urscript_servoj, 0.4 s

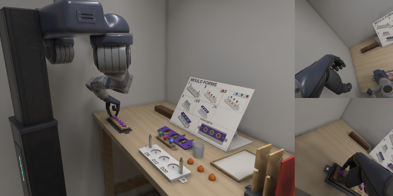R joints -53 65 -71 31 24 -85 103, 393 276 38, 0 0 -100, 97 -26 0, 9, tips 15 30 124, 15 64 126, 7 44 66, -10 41 59, -22 41 53. L joints 95 104 -48 101 106 -90 16, 383 380 452, 0 -2 -100, -100 3 0, 54, tips 15 -12 124, 21 -81 126, 4 -82 125, -13 -82 122, -28 -84 109. Torso joints 631. Base. Camera -291 -759 469, 66 70 -26, 73 -69 -1
servoj([-0.9233, 1.1343, -1.2306, 0.5416, 0.4179, -1.4827, 1.8026]) # right
rq_move(231) # right
set_thumb([0.015, 0.030, 0.124]) # right
set_index([0.015, 0.064, 0.126]) # right
set_middle([0.007, 0.044, 0.066]) # right
set_ring([-0.010, 0.041, 0.059]) # right
set_little([-0.022, 0.041, 0.053]) # right
servoj([1.6550, 1.8153, -0.8458, 1.7647, 1.8520, -1.5678, 0.2760]) # left
rq_move(111) # left
set_thumb([0.015, -0.012, 0.124]) # left
set_index([0.021, -0.081, 0.126]) # left
set_middle([0.004, -0.082, 0.125]) # left
set_ring([-0.013, -0.082, 0.122]) # left
set_little([-0.028, -0.084, 0.109]) # left
set_torso([0.631])
set_base([0.000, 0.000, 0.0000])

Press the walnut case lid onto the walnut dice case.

servoj([-0.7032, 1.1262, -1.2531, 0.8537, 0.3997, -1.6293, 1.7688]) # right
rq_move(232) # right
set_middle([0.006, 0.044, 0.073]) # right
set_ring([-0.010, 0.040, 0.064]) # right
set_little([-0.022, 0.040, 0.058]) # right
rq_move(110) # left
